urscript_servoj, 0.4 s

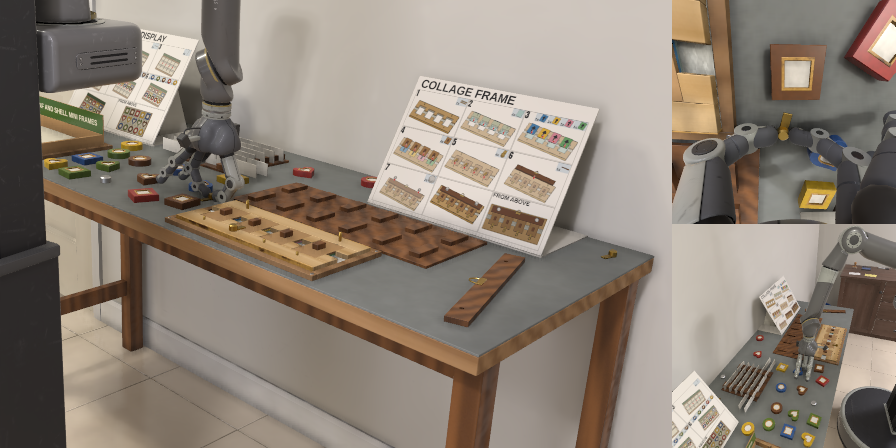R joints 0 65 13 99 -33 21 -56, 570 115 5, 0 6 -100, 13 99 6, 12, tips 0 -20 158, 30 124 157, 0 16 161, -30 123 159. Torso joints 923. Base. Camera -802 -980 539, 82 47 -32, 51 -86 6
servoj([-0.0069, 1.1307, 0.2212, 1.7289, -0.5679, 0.3657, -0.9743])
rq_move(234)
set_thumb([0.000, -0.020, 0.158])
set_index([0.030, 0.124, 0.157])
set_middle([0.000, 0.016, 0.161])
set_ring([-0.030, 0.123, 0.159])
set_torso([0.923])
set_base([0.000, 0.000, 0.0000])

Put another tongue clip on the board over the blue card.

servoj([-0.0029, 1.1174, 0.2253, 1.7392, -0.5674, 0.3695, -0.9766])
rq_move(255)
set_thumb([0.000, -0.019, 0.157])
set_index([0.030, 0.116, 0.164])
set_middle([0.000, 0.012, 0.158])
set_ring([-0.030, 0.117, 0.164])
set_base([0.000, 0.000, 0.0001])
